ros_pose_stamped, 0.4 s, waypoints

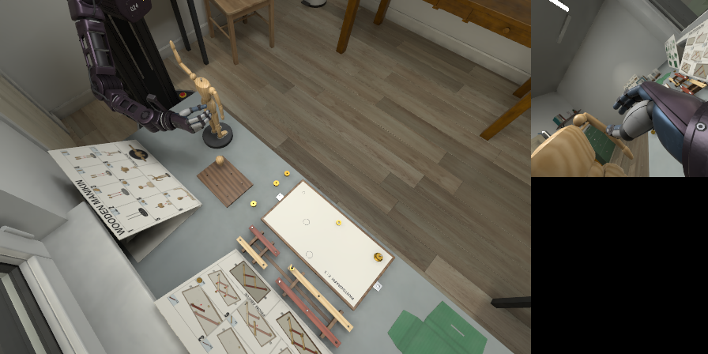R 639 -318 963, 57 82 12, 80 -58 18, 27, tips 13 20 105, 20 59 105, 5 59 105, -9 34 55, -18 33 50. Base. Camera 1084 -729 1606, -23 40 -89, 89 46 -2
pose: {position: {x: 0.6389, y: -0.3177, z: 0.9629}, orientation: {x: -0.558, y: -0.361, z: -0.691, w: 0.284}}
gripper: {position: 0.0269}
thumb: {thumb_x: 0.0125, thumb_y: 0.0195, thumb_z: 0.1047}
index: {index_x: 0.0204, index_y: 0.0593, index_z: 0.1049}
middle: {middle_x: 0.0054, middle_y: 0.0588, middle_z: 0.1054}
ring: {ring_x: -0.0088, ring_y: 0.0336, ring_z: 0.0554}
little: {little_x: -0.0183, little_y: 0.0333, little_z: 0.0499}
base: {forward: 0.0000, left: 0.0000, turn_left: 0.000}

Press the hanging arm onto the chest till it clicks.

pose: {position: {x: 0.6397, y: -0.3170, z: 0.9786}, orientation: {x: -0.614, y: -0.432, z: -0.612, w: 0.250}}
gripper: {position: 0.0145}
thumb: {thumb_x: 0.0126, thumb_y: 0.0265, thumb_z: 0.1038}
index: {index_x: 0.0194, index_y: 0.0538, index_z: 0.1048}
middle: {middle_x: 0.0054, middle_y: 0.0531, middle_z: 0.1045}
ring: {ring_x: -0.0088, ring_y: 0.0336, ring_z: 0.0555}
little: {little_x: -0.0178, little_y: 0.0333, little_z: 0.0492}
base: {forward: 0.0000, left: -0.0001, turn_left: 0.000}
